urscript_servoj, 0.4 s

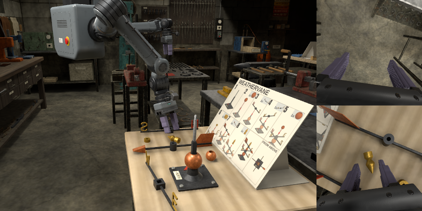R joints 63 125 -112 119 -36 -27 -17, 84 -667 56, 2 -39 -92, -100 -5 0, 46. L joints 85 -19 11 14 -57 -101 -131, 662 -28 295, 3 -7 -100, -42 -91 5, 94. Torso joints 483. Base. Camera -629 -1384 480, 63 71 -30, 75 -66 1
servoj([1.0917, 2.1852, -1.9566, 2.0733, -0.6361, -0.4795, -0.2938]) # right
rq_move(132) # right
servoj([1.4862, -0.3284, 0.1985, 0.2379, -0.9983, -1.7702, -2.2830]) # left
rq_move(0) # left
set_torso([0.483])
set_base([0.000, 0.000, 0.0000])

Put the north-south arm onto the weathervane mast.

servoj([1.0898, 2.1555, -1.7028, 2.2140, -1.0777, -0.4787, 0.2466]) # right
rq_move(123) # right
servoj([1.4880, -0.3284, 0.1987, 0.2372, -0.9946, -1.7706, -2.2863]) # left
set_base([0.000, 0.000, -0.0001])
